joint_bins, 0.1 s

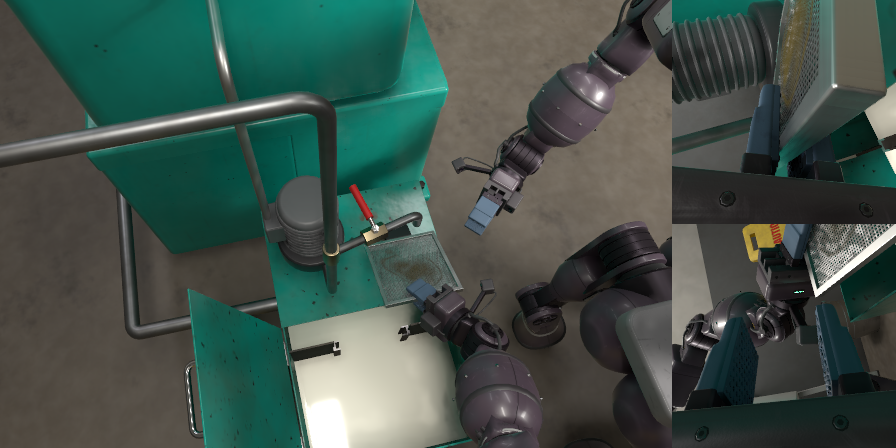R joints 0 47 -17 93 4 49 -75, 363 -338 477, 74 65 -13, -11 -7 -99, 43. L joints 93 6 -118 64 -49 -45 26, 507 -242 419, 44 -82 -37, 0 41 -91, 10. Torso joints 32. Camera 727 12 1427, -8 -39 -92, -98 22 0

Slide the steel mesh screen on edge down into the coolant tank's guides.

128 128 128 128 128 128 128 116 128 128 128 129 129 128 127 0 128
